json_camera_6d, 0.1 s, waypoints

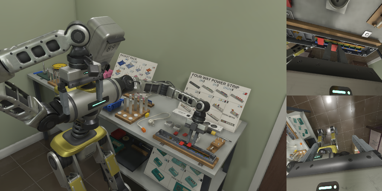R -183 23 649, -5 89 45, -64 31 -70, 110. L 263 256 1161, -26 95 18, 78 32 -53, 19. Base. Camera 793, 5 -89 -45
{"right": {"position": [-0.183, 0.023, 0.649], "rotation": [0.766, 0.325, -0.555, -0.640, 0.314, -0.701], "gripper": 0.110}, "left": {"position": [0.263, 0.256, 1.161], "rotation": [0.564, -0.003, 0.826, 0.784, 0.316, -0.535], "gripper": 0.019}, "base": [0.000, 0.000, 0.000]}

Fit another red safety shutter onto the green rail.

{"right": {"position": [-0.183, 0.024, 0.649], "rotation": [0.766, 0.325, -0.555, -0.640, 0.314, -0.701], "gripper": 0.110}, "left": {"position": [0.263, 0.264, 1.166], "rotation": [0.555, -0.001, 0.832, 0.789, 0.319, -0.525], "gripper": 0.000}, "base": [0.000, 0.000, 0.000]}
